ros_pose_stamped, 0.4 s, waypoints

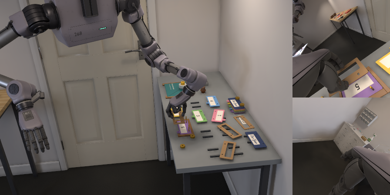R 304 -370 1028, 0 0 -100, 100 0 0, 96, tips 15 -12 123, 26 105 124, 5 106 125, -16 106 122, -40 102 103. L 291 316 890, 0 0 -100, 49 87 0, 41, tips 14 -19 124, 23 -74 125, 5 -76 125, -12 -42 56, -28 -40 51. Base. Camera 1443 -520 1709, -78 44 -45, 53 84 -8
right_pose: {position: {x: 0.3042, y: -0.3701, z: 1.0282}, orientation: {x: 0.707, y: 0.707, z: 0.000, w: 0.000}}
right_gripper: {position: 0.0960}
right_thumb: {thumb_x: 0.0150, thumb_y: -0.0120, thumb_z: 0.1231}
right_index: {index_x: 0.0259, index_y: 0.1054, index_z: 0.1244}
right_middle: {middle_x: 0.0050, middle_y: 0.1063, middle_z: 0.1253}
right_ring: {ring_x: -0.0161, ring_y: 0.1062, ring_z: 0.1217}
right_little: {little_x: -0.0397, little_y: 0.1020, little_z: 0.1032}
left_pose: {position: {x: 0.2909, y: 0.3163, z: 0.8900}, orientation: {x: 0.252, y: 0.968, z: 0.001, w: 0.001}}
left_gripper: {position: 0.0412}
left_thumb: {thumb_x: 0.0141, thumb_y: -0.0190, thumb_z: 0.1243}
left_index: {index_x: 0.0229, index_y: -0.0739, index_z: 0.1250}
left_middle: {middle_x: 0.0050, middle_y: -0.0765, middle_z: 0.1253}
left_ring: {ring_x: -0.0117, ring_y: -0.0424, ring_z: 0.0557}
left_little: {little_x: -0.0276, little_y: -0.0397, little_z: 0.0509}
base: {forward: 0.0000, left: 0.0000, turn_left: 0.000}

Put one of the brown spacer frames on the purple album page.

left_pose: {position: {x: 0.2999, y: 0.3399, z: 0.8766}, orientation: {x: 0.244, y: 0.970, z: 0.001, w: 0.001}}
left_gripper: {position: 0.0266}
left_thumb: {thumb_x: 0.0158, thumb_y: -0.0347, thumb_z: 0.1215}
left_index: {index_x: 0.0229, index_y: -0.0693, index_z: 0.1241}
left_middle: {middle_x: 0.0050, middle_y: -0.0685, middle_z: 0.1233}
left_ring: {ring_x: -0.0116, ring_y: -0.0424, ring_z: 0.0556}
left_little: {little_x: -0.0273, little_y: -0.0393, little_z: 0.0517}
